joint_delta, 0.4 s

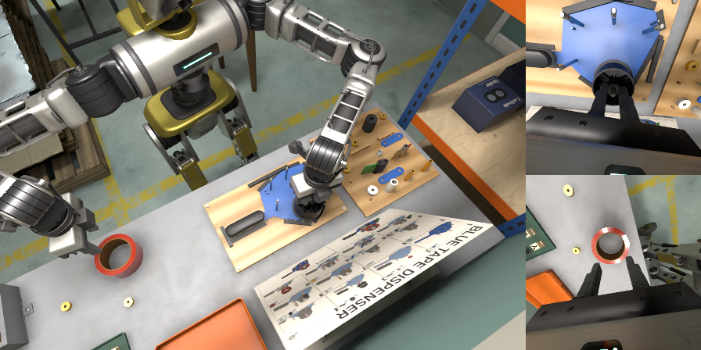R joints 113 103 -97 129 -84 105 -46, 264 -406 1005, 0 0 -100, -96 29 0, 44. L joints 82 22 -84 88 84 -92 49, 467 57 927, -1 -3 -100, 29 96 -3, 21. Torso joints 405. Base. Camera 653 -209 1659, -38 26 -89, 61 79 -3

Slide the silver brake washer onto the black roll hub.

L487499494498488512499494 B500500500
